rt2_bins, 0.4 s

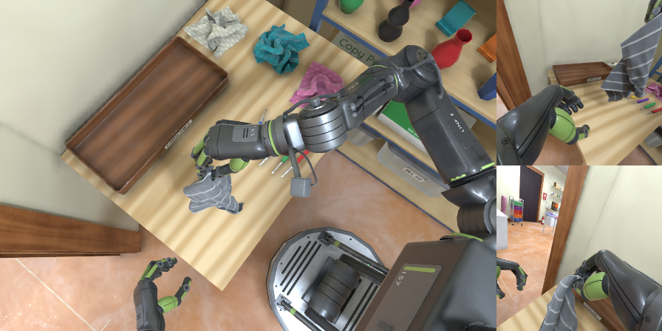R 511 21 334, 19 48 -86, 86 34 38, 0, tips 16 43 122, 21 56 125, 4 54 124, -12 51 122, -28 53 109. L 469 217 150, -9 -70 -71, -98 19 -7, 35, tips 15 -22 124, 21 -72 125, 4 -72 125, -13 -72 122, -28 -75 109. Base. Camera 375 97 933, 14 -21 -97, -81 -59 1

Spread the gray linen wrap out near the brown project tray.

0 128 128 128 128 128 128 255 128 128 128 128 128 128 128 128 128 128 128 128 128 128 128 128 128 128 128 128 128 161 128 128 128 128 128 128 128 128 128 128 128 128 128 128 128 128 128 128
